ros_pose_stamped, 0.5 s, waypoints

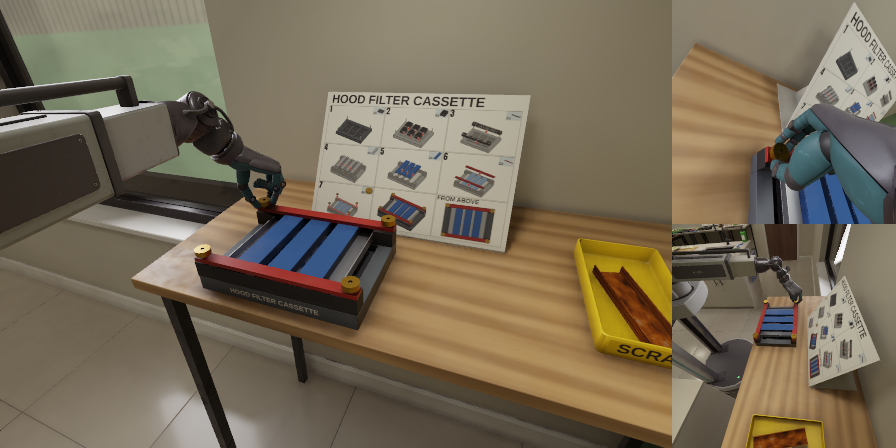R 717 -134 84, 1 1 -100, 69 -73 0, 19, tips 14 30 121, 24 65 123, 6 64 122, -8 28 65, -17 31 57. Base. Camera 35 -387 425, 86 13 -50, 11 -99 -6
pose: {position: {x: 0.7171, y: -0.1339, z: 0.0837}, orientation: {x: -0.930, y: -0.368, z: -0.005, w: 0.004}}
gripper: {position: 0.0194}
thumb: {thumb_x: 0.0144, thumb_y: 0.0302, thumb_z: 0.1213}
index: {index_x: 0.0236, index_y: 0.0654, index_z: 0.1229}
middle: {middle_x: 0.0056, middle_y: 0.0637, middle_z: 0.1221}
ring: {ring_x: -0.0081, ring_y: 0.0283, ring_z: 0.0653}
little: {little_x: -0.0172, little_y: 0.0309, little_z: 0.0567}
base: {forward: 0.0000, left: 0.0000, turn_left: 0.000}

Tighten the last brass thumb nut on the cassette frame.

pose: {position: {x: 0.7184, y: -0.1322, z: 0.0849}, orientation: {x: -0.979, y: 0.204, z: -0.005, w: -0.001}}
gripper: {position: 0.0049}
thumb: {thumb_x: 0.0178, thumb_y: 0.0397, thumb_z: 0.1184}
index: {index_x: 0.0232, index_y: 0.0581, index_z: 0.1210}
middle: {middle_x: 0.0064, middle_y: 0.0606, middle_z: 0.1208}
ring: {ring_x: -0.0081, ring_y: 0.0293, ring_z: 0.0623}
little: {little_x: -0.0169, little_y: 0.0313, little_z: 0.0570}
base: {forward: -0.0001, left: 0.0001, turn_left: 0.000}
